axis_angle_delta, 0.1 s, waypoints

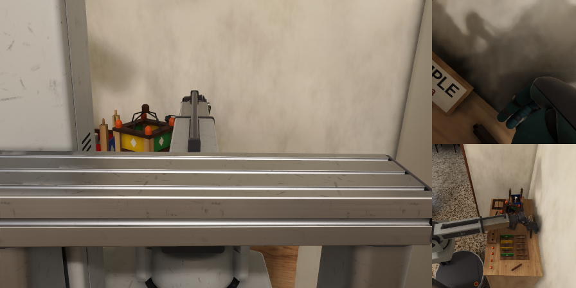R 814 -8 991, 0 0 -100, 98 -18 0, 36, tips 15 22 122, 21 73 123, 4 73 123, -12 74 119, -27 75 108. Base. Camera -527 5 1492, 94 -6 -33, -5 -100 3

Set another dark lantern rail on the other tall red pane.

position: 0.0 0.0 -0.6; gripper: 3.2; thumb: 0.0 0.3 0.0; index: 0.0 -0.2 0.0; middle: 0.0 -0.4 0.0; ring: 0.0 -0.4 0.0; little: 0.0 -0.3 0.0
base: 0.0 0.0 0.0
